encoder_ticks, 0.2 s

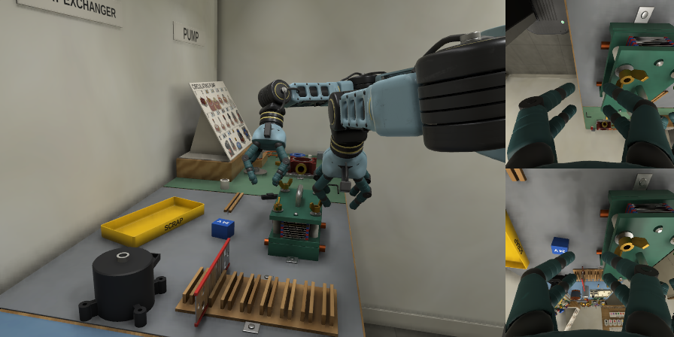R joints 73 37 -78 82 -81 69 40, 542 -80 128, 0 50 -87, -100 1 0, 36, tips 19 -28 131, 19 25 130, -19 28 131, -19 -28 131. L joints 82 45 -96 123 -94 54 76, 367 8 128, -1 -50 -87, 100 -1 -1, 37, tips 19 26 130, 19 -28 131, -19 -28 131, -19 28 131. Torso joints 790. Base. Camera 420 773 374, 17 -95 -25, -98 -18 3
2877,2468,1159,2976,1125,2834,2499,36,19,-28,131,19,25,130,-19,28,131,-19,-28,131,2979,2557,953,3446,975,2661,2912,37,19,26,130,19,-28,131,-19,-28,131,-19,28,131,790,0,0,2048

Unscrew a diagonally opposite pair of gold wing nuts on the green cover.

2873,2484,1152,3042,1107,2816,2552,36,19,-28,131,19,25,130,-19,28,131,-19,-28,131,2991,2511,951,3385,1003,2656,2889,38,19,27,131,19,-28,131,-19,-28,131,-19,28,131,789,0,0,2048
